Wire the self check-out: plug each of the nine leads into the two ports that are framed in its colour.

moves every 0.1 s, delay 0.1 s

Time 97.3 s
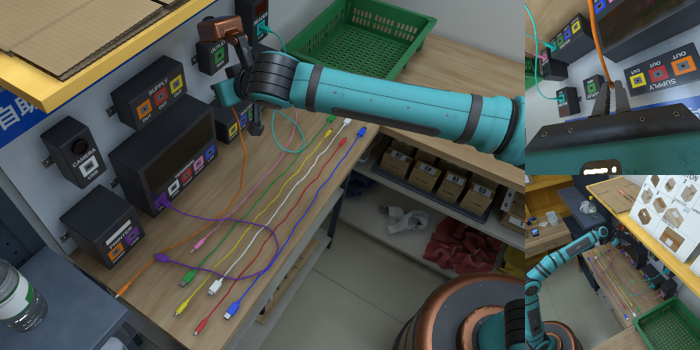C551 R476648429449561560421495439011

R428480448506471499500
R436491461504480499500
R448500475
R465505489
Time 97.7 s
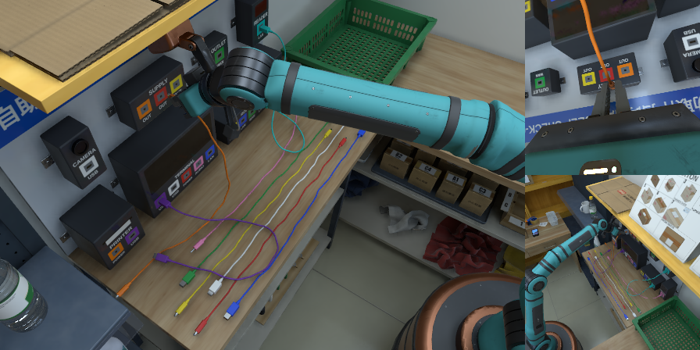C551 R455642414435559547441500419011

R479505497
hold
R497501500
hold
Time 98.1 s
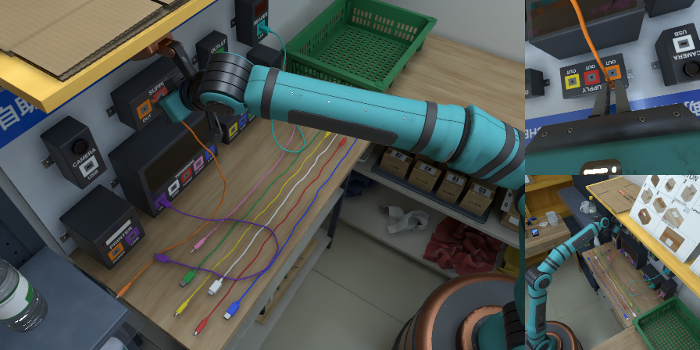C551 R448644412434559546443500418011

R500500500
hold
hold
hold
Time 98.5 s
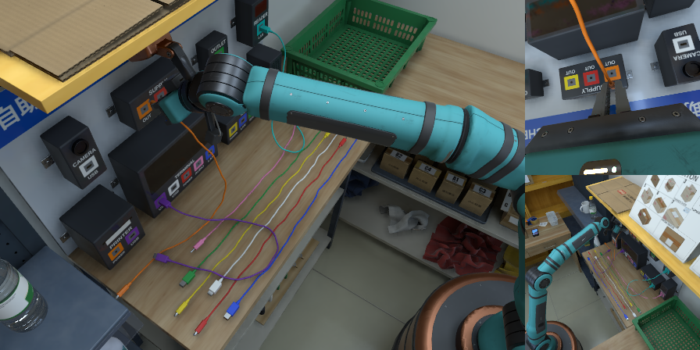C551 R447644412434559546443500418011

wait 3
R502498501
hold
hold
R499509503
R496519505
R494525506
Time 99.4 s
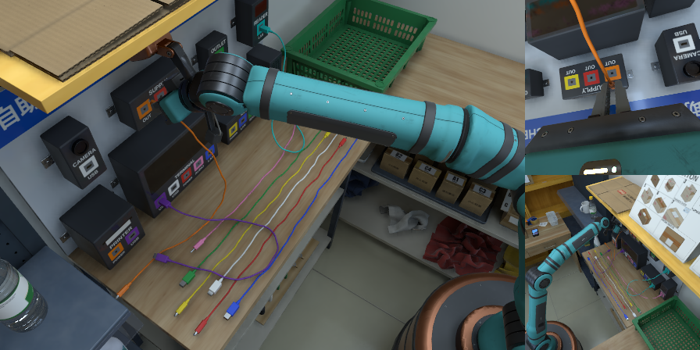C551 R448644413433559546443500418011

R493523506
R494515505
R495508505
R495503505
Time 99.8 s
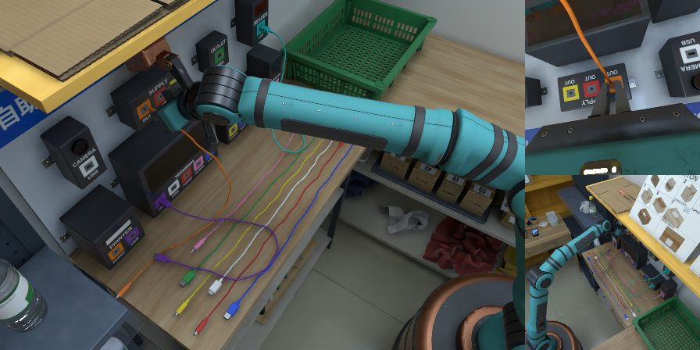C551 R445652414434559546443500418011

R496500505
R496499504
R497499504
R497499503500500501500
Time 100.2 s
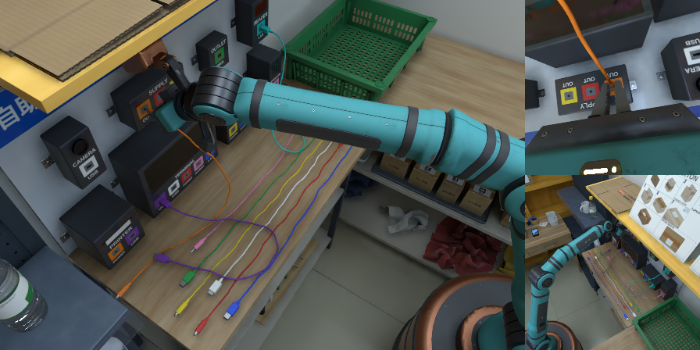C551 R443653416434559546444500417011

R497499503
hold
hold
hold
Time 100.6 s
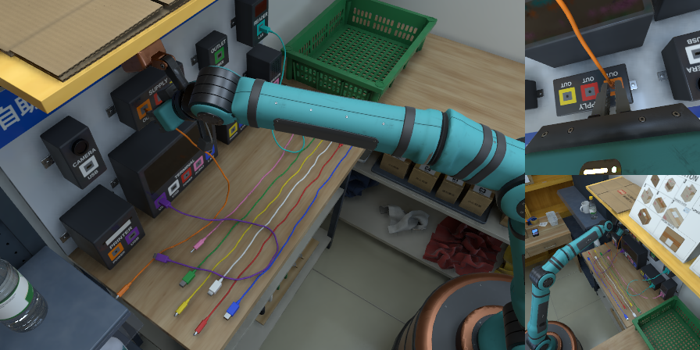C551 R442653416433559546444500417011

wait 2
R499499503
R497499504
R495499505
R494500505
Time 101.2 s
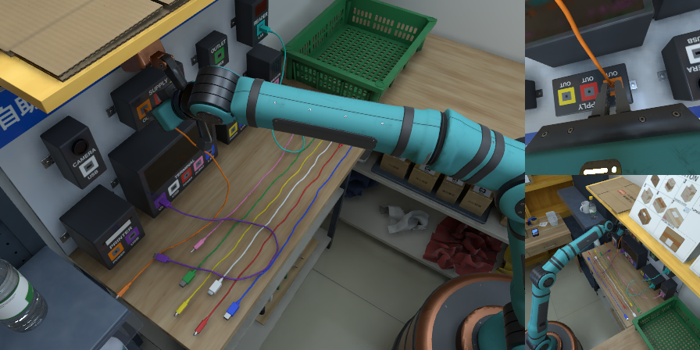C551 R442653417433559545444500417011

R493500506
R493501506
hold
hold
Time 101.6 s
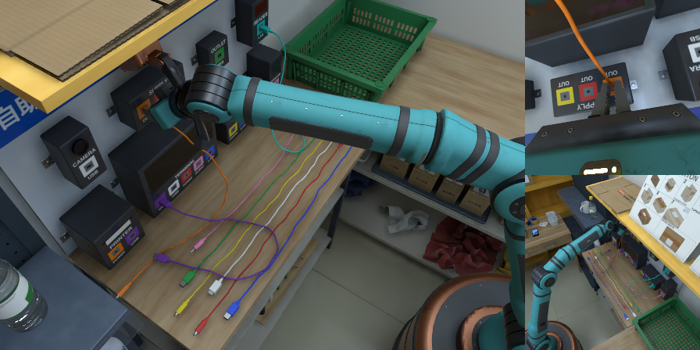C551 R441653417434559546443500418011

R496501504
hold
R499500502
R501499500
R502499500
R502499500500500500519
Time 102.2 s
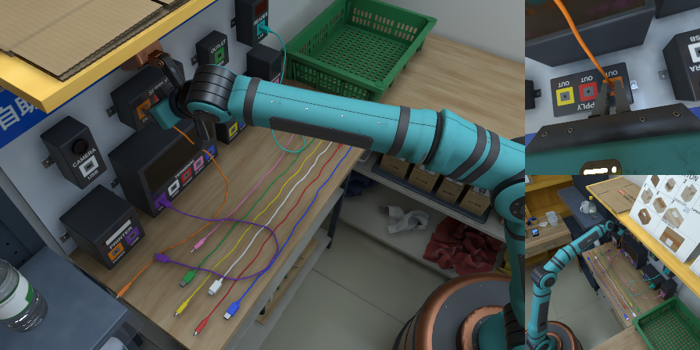C551 R441653417433559546444500417011

R502499500500500500500
hold
hold
R503496499
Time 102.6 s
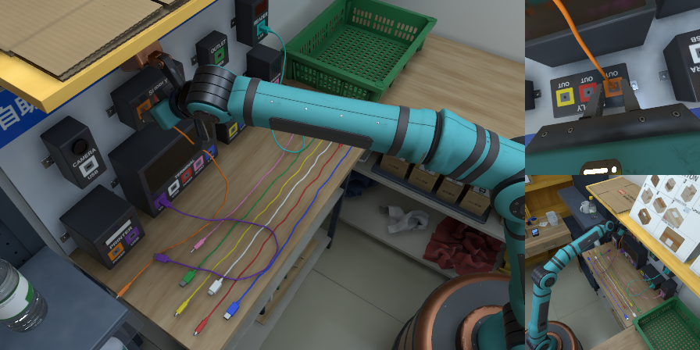C551 R441653418433559546444500417030

R505493498
R509489495
R520488487500499500500
R532489478500496500500
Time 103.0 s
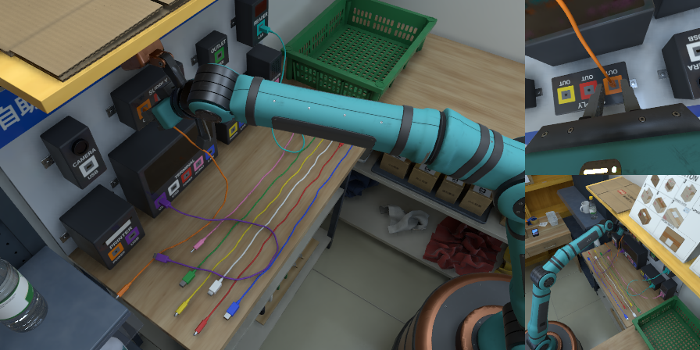C551 R442652417433559546444500417030

R547491466502487500500
R558494455503478499504
R561505447504470498500
R557519443503466498500
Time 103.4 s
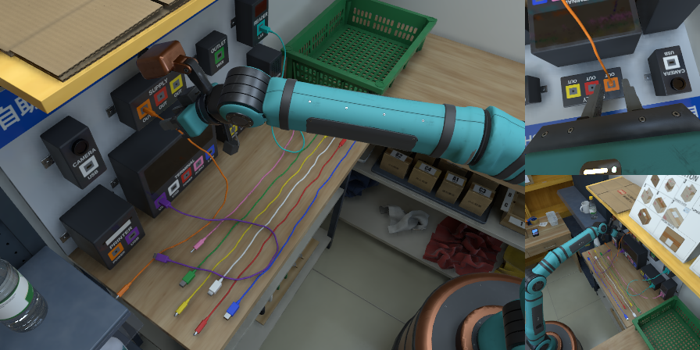C551 R455649406428558537455502411034

R541539446502465497500
R524555452501465497500
R506567460500466497500
R494574467499466497500
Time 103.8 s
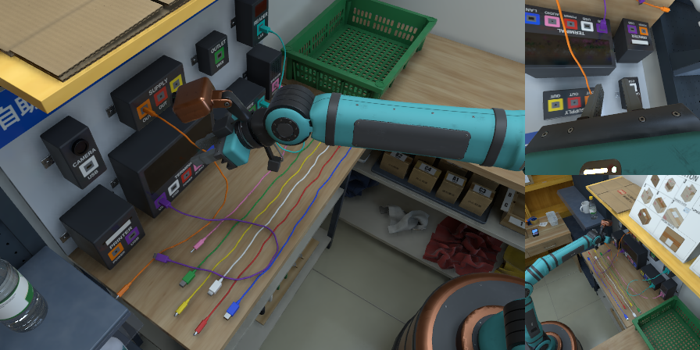C551 R468658391421560515485506401034

R488578471497466498500
R486581473496466499500
R488584477495467501500
R491584481494470502500
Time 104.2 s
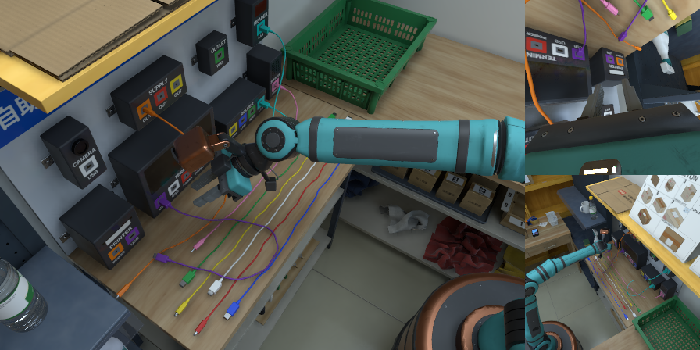C551 R465685381423562483525504403034

R494573487495479502500
R497558493496488502500
R499538497
R501524499
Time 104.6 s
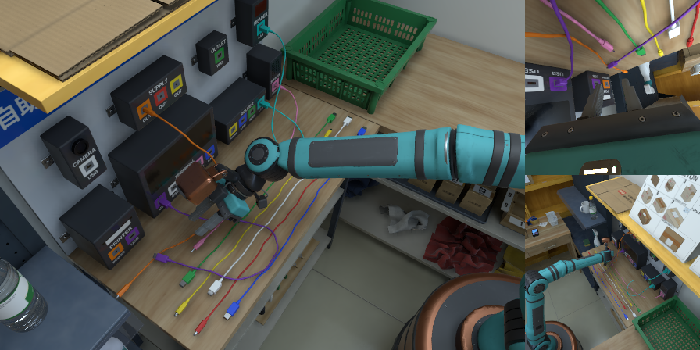C551 R462707377428559464545500411034

hold
R501505500
hold
hold
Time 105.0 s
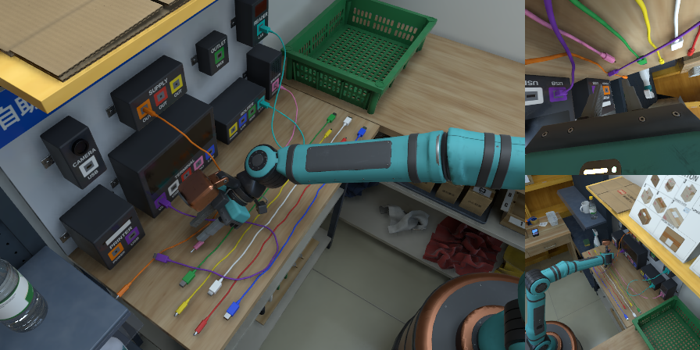C551 R462712377428559463546500411034

hold
hold
hold
R500498499
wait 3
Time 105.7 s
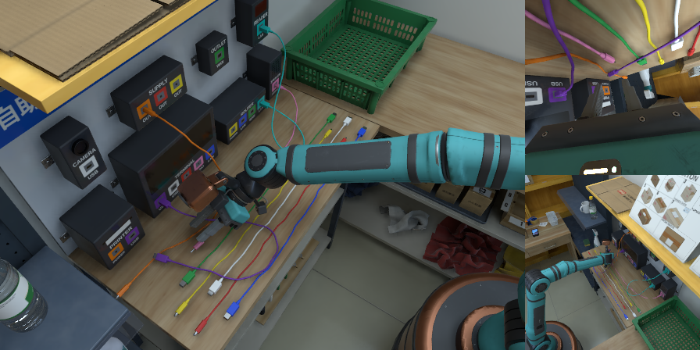C551 R462712377428559463546500411034

hold
R501512500
R501524499
R501533499
R501531499
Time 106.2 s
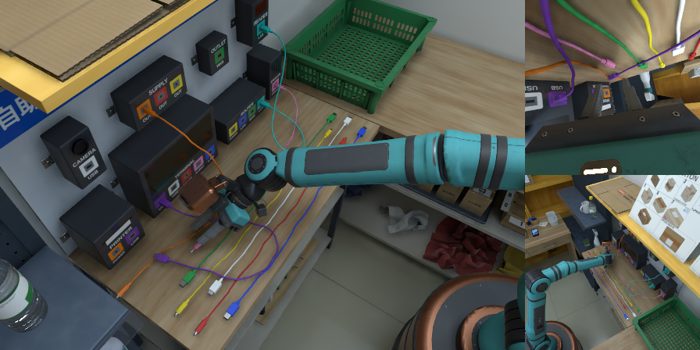C551 R462716376428559463546500411034

R501523500
R502515500
hold
R501503500500500500466
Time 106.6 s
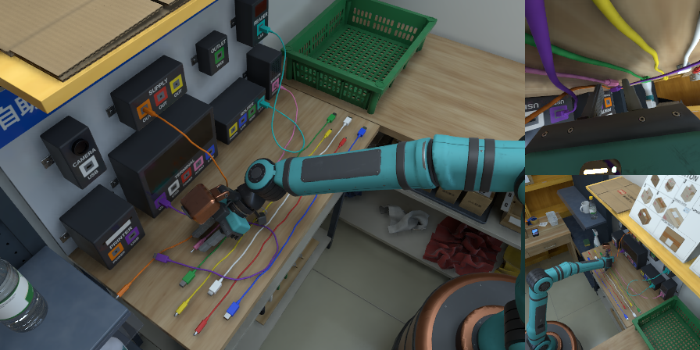C551 R462723376428559463546500411034

hold
hold
hold
hold
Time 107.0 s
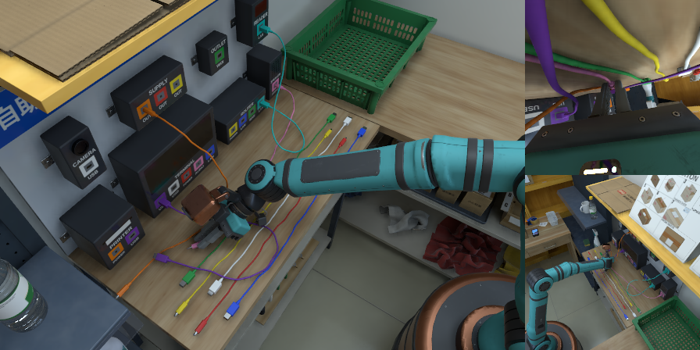C551 R462724376428559463546500411011

hold
hold
R501484500
R501467501501502500500
R504444507502509499500
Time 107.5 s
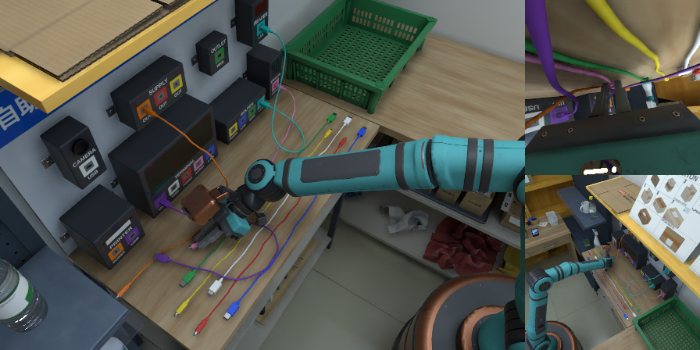C551 R462723376428559463546500411011

R510432515503518498500
R522434527503527497500
R535444537502532497500
R549461542501535497500
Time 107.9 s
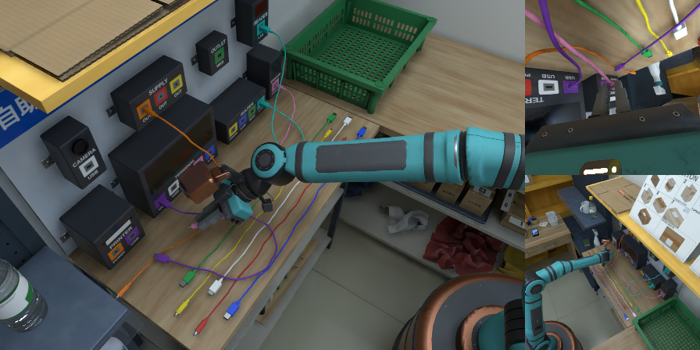C551 R466704381425562477529501404011

R558475542501535497500
R562487540500534498500
R558493538501532499500
R545500540500530500500
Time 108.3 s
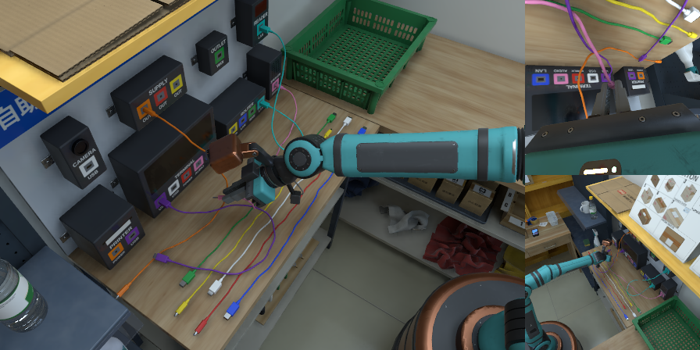C551 R482696393423564505494500400011

R529504543501527500500
R508508543501525501500
R492510541501522502500
R480511537501520503500
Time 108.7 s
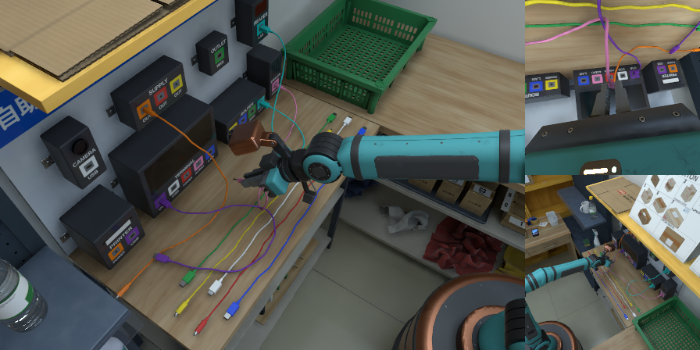C551 R491698406428564527466501406011

R472511534502518504500
R463512534502516504500
R456513535502513504500
R456513532501509503500
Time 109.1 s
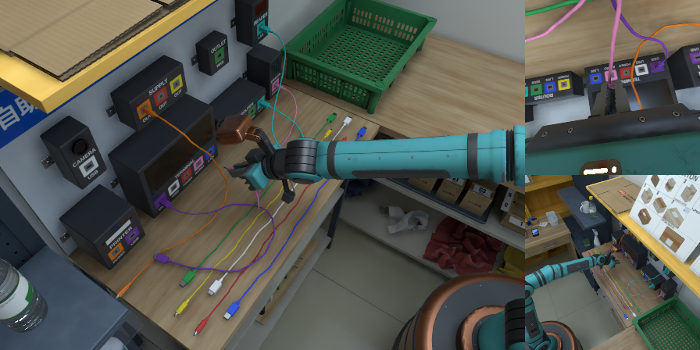C551 R482701417432561541449500414011

R462512528501505502500
R474507519
R484503512
R492501506
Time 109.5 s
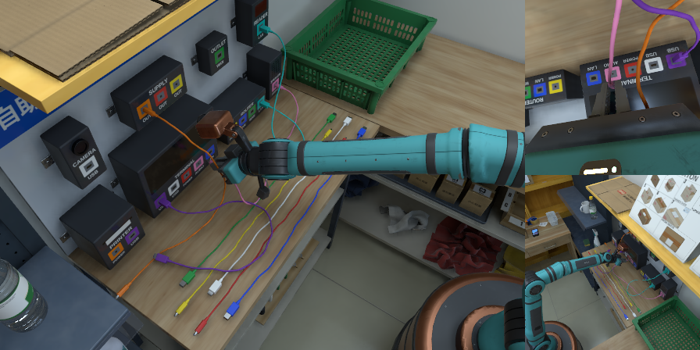C551 R470705425433559545444500417011

hold
hold
hold
hold
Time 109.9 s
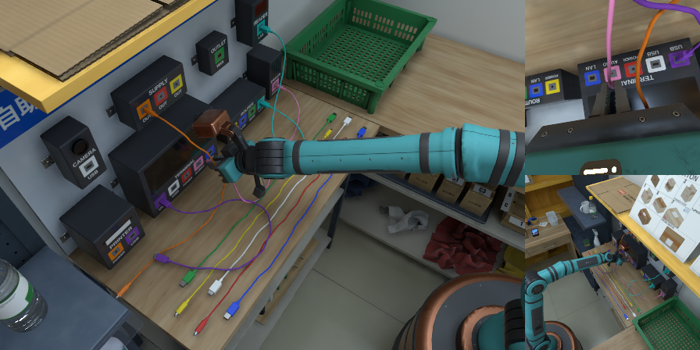C551 R469706426433559545444500417011

hold
R498508502
R495518504
R493524505
R493523505
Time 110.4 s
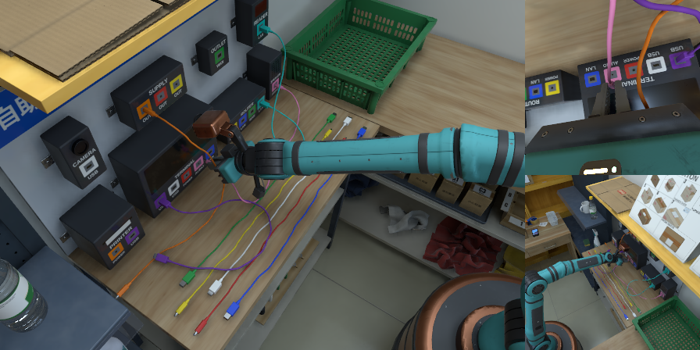C551 R468707426433559545444500417011

R494516504
R495508504
R495503504
R495501504
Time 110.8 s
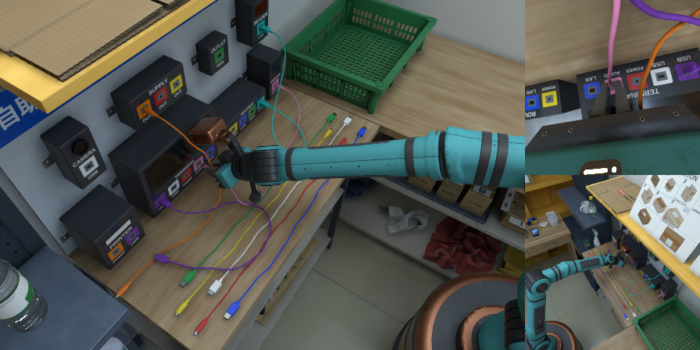C551 R466714428433559545444500417011

R496499504
R496499503
R497498503
R497498502
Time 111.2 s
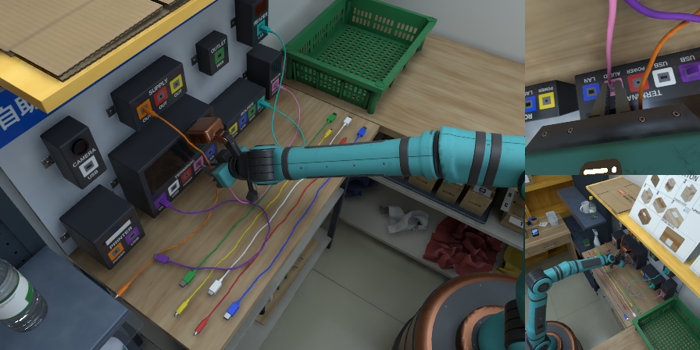C551 R464714429433559545444500417011

hold
hold
hold
R499498501
